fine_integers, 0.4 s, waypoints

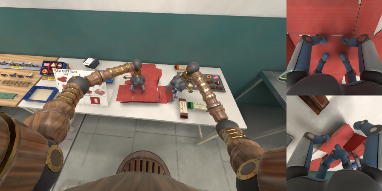R 693 -186 924, -1 34 -94, -5 94 34, 29, tips 0 -33 179, 90 0 179, 0 15 179, 26 0 114. L 747 110 871, 0 0 -100, 67 74 0, 69, tips 0 45 179, 44 1 179, 0 -44 179, -43 0 179. Base. Head 5 55. Camera 105 4 1683, 57 5 -82, 9 -100 0
69324,-18581,92449,771,-30895,-5338,2896,0,-3326,17863,8974,31,17904,0,1530,17881,2587,12,11373,74688,10953,87093,-11272,-29305,-31,6880,0,4461,17895,4411,58,17884,-28,-4379,17867,-4294,-25,17863,0,0,0,861,9606

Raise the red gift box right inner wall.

69185,-14384,93765,825,-30828,-5471,2543,0,-3290,17834,8903,31,17965,0,1582,17931,2625,15,11364,74467,10828,85503,-11310,-29286,21,7668,0,4735,17989,4407,-252,17983,173,-4890,18071,-4996,-124,18061,-2,6,2,848,9608
